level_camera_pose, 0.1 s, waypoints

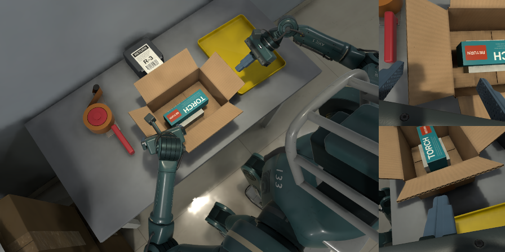R 172 1011 555, -67 64 -38, -50 -1 87, 0. L -99 1006 306, -19 87 45, 92 0 38, 110. Base. Camera 1906, -1 95 32, 100 1 0
R543753389433564462450499587000 L475752327481587545592500538110 B500500500

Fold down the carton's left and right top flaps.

R537755385433564462451499587000 L477756329481587546593500538110 B501500500
